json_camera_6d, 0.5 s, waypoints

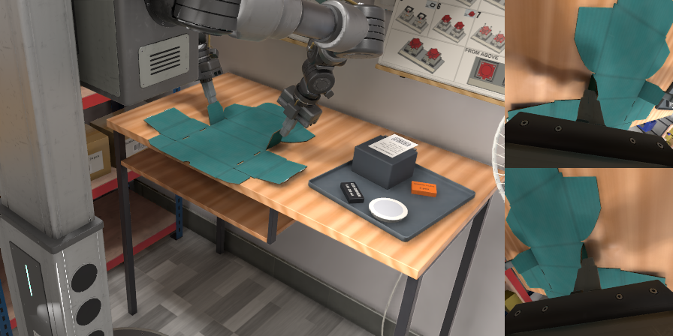R 90 -101 1606, -36 64 68, 69 68 -27, 0. L -118 -197 1748, 28 93 25, 72 -3 -69, 0. Base. Camera 1584, 5 -86 -51
{"right": {"position": [0.090, -0.101, 1.606], "rotation": [0.634, -0.369, 0.680, 0.685, 0.676, -0.272], "gripper": 0.000}, "left": {"position": [-0.118, -0.197, 1.748], "rotation": [0.632, -0.370, 0.681, 0.723, -0.034, -0.690], "gripper": 0.000}, "base": [0.000, 0.000, 0.000]}

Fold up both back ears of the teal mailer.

{"right": {"position": [0.053, -0.103, 1.640], "rotation": [0.634, -0.368, 0.680, 0.682, 0.680, -0.268], "gripper": 0.000}, "left": {"position": [-0.083, -0.165, 1.732], "rotation": [0.632, -0.372, 0.680, 0.721, -0.041, -0.692], "gripper": 0.000}, "base": [0.000, 0.000, 0.000]}
